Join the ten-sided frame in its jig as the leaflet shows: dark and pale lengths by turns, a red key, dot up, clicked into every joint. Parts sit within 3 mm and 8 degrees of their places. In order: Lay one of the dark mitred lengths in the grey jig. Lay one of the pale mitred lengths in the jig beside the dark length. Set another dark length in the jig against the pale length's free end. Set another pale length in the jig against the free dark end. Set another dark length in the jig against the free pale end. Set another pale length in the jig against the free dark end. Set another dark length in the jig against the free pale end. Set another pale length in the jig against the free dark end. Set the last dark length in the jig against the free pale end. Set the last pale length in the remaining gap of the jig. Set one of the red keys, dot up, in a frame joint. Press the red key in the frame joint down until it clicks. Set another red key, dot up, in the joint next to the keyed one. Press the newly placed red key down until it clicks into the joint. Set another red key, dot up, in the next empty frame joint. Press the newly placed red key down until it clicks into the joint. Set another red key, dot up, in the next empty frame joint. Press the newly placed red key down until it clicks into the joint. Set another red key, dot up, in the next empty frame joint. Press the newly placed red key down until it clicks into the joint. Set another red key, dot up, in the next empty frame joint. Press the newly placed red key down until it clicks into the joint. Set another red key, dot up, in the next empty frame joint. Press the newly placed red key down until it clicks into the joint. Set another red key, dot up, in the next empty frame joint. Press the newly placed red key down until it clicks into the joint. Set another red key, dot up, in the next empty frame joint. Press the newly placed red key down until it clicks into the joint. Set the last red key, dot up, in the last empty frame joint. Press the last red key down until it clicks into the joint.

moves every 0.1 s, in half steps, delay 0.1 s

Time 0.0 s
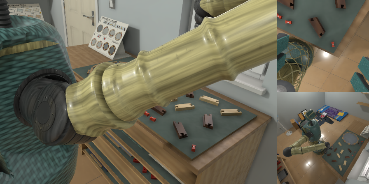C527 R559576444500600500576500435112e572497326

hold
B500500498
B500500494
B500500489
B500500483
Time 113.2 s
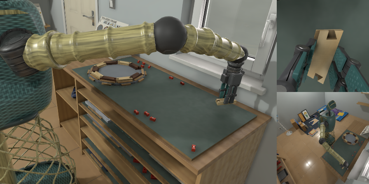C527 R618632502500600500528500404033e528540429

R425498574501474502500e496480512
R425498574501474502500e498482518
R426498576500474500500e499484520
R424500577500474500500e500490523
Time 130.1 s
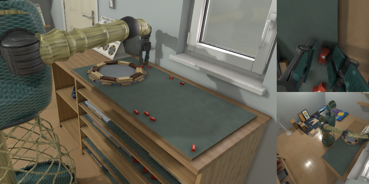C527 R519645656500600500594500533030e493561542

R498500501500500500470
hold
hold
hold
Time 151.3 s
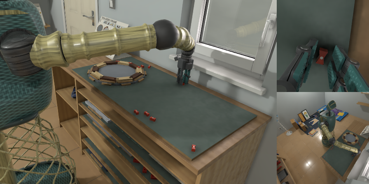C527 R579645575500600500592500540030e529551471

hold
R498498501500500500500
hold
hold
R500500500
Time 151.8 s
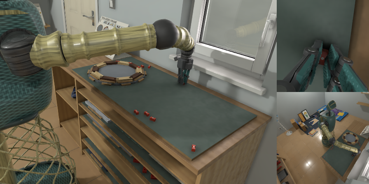C527 R579645575500600500592500540014e529550471

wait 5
R501498497
hold
hold
hold
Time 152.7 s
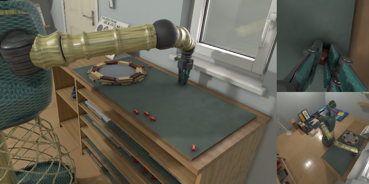C527 R579645574500600500592500540014e529550471

R500488500
R496474501500498500500
R486454507500484500500e498480494
R471446515500472500500e497478492
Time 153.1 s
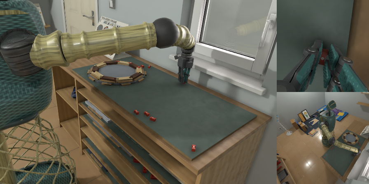C527 R578641575500600500591500542014e529549471

R442456528500466500500e496474500
R416472539498464501500e493476509
R403486544498464501500e494482517
R402496547500466500500e493486522
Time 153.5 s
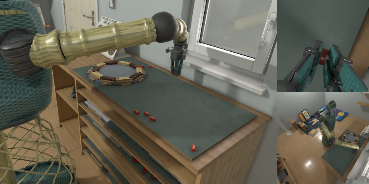C527 R562633582500600500575500567014e528543472

R402500547501466502500e493490526
R400500547501464502500e492494531
R401498549501464502500e492496535
R401498549500464500500e490498538
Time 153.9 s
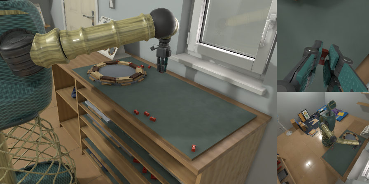C527 R540633593500600500554500584014e526541478

R403500549500466500500
R401500549501466502500
R400498547501464502500e485496546
R402498547500464500500e484500549
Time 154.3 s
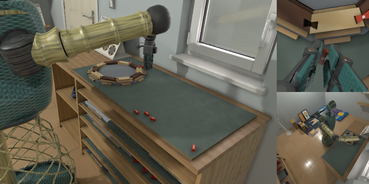C527 R519632603500600500530500595014e523539488

R402500547500464500500e483504551
R402500547500466500500e480504554
R401500545500466500500e476502558
R402500547501464502500e475502558
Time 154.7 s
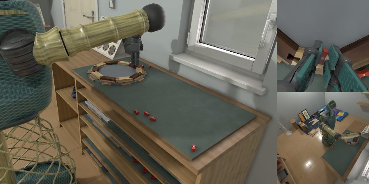C527 R497633613501600500504500600014e518540500

R402500547501464502500e473504559
R402500547500466500500e470506562
R402500547500466500500e466506564
R402500547501464502500e464510564
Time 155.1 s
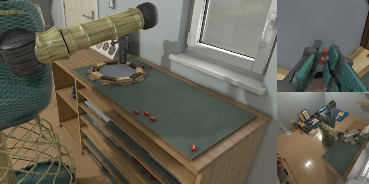C527 R476632623500600500477500597014e511540514

R402500547501464502500e461510563
R404500546500466500500e459508562
R413500541500466500500e459508558
R427504533500466500500e466512547
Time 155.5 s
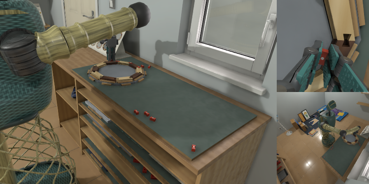C527 R455633633500600499452501588014e502542527

R453510522503468501500e479516531
R474514512503474501500e491516516
R491510503501486502500
R498504501500496500500
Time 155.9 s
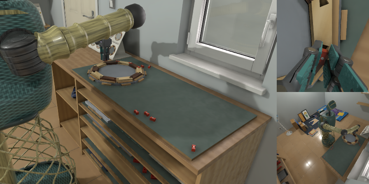C527 R448635636500600500437500577014e499545532

hold
hold
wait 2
R502500499
hold
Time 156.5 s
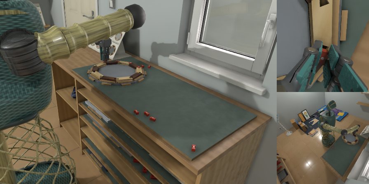C527 R449635636500600500436500577014e499545532

hold
hold
R497502499
R495504498500502500500
R496506500
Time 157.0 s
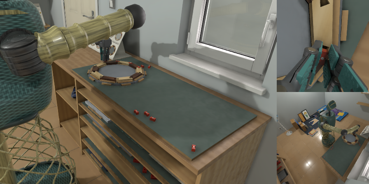C527 R448636636500600500437500578014e499545532

R498506501
R498508501
R500510500
R500512500
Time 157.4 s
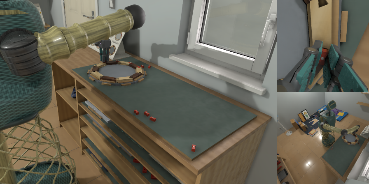C527 R448637636500600500437500578014e499546532

R500512500
hold
hold
hold
